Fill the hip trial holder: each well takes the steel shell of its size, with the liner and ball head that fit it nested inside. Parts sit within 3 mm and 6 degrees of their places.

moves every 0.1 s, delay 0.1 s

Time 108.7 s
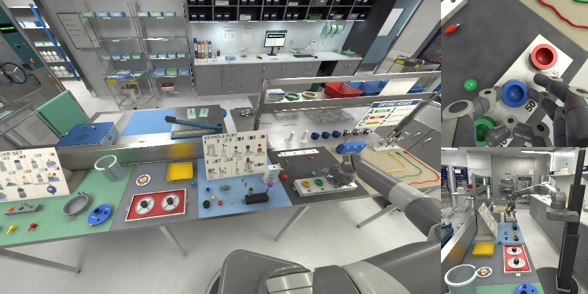C542 R678689384530591530571500429043t500467676i530542678m500533679r470475619e640596271

R499501500
Rt500489500i500510500m500507500
Rt500480499m500512500
Rt500480499m500513500
Rt500489499m500508499
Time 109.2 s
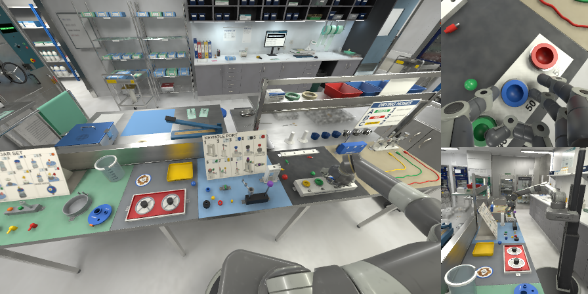C542 R678689384530591530571500429061t500456676i530550678m500541679r470475619e640596271

Rt500502500m500500499
Rt500507500m500496499
Rt500507500
Rt500505500
Rm500498500
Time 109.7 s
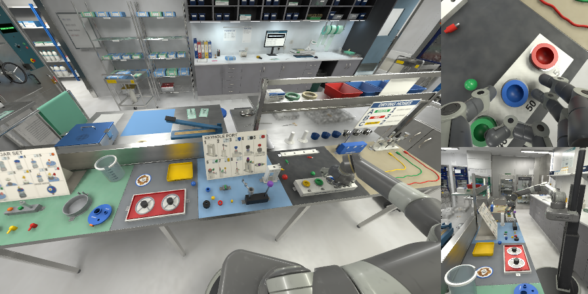C542 R678689384530591530571500429063t500455676i530552678m500542678r470475619e640596271

Rm500499500
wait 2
R499487501
R498476503499499500500e497489500
R494472508498493501500e497491503
R490477513496487502500
